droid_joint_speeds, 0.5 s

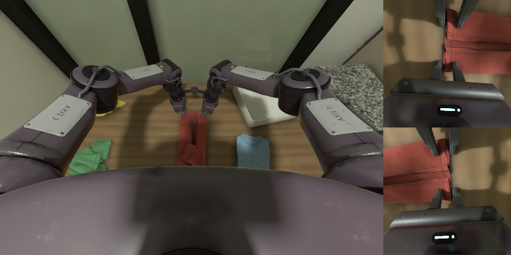R joints 70 11 -107 48 -56 11 44, 549 -60 17, -6 23 -97, 100 -5 -7, 25. L joints 72 4 -114 41 -54 18 41, 554 38 16, -8 -22 -97, -100 6 7, 26. Torso joints 815. Base. Head 0 64. Camera 117 0 725, 43 0 -90, 0 -100 0

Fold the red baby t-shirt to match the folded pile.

[0.00, 0.01, 0.00, 0.02, 0.00, -0.01, 0.01, 0.82, 0.00, 0.00, 0.00, 0.01, 0.00, 0.00, 0.00, 0.82, 0.000, 0.000, 0.000, 0.000, 0.00, 0.00]
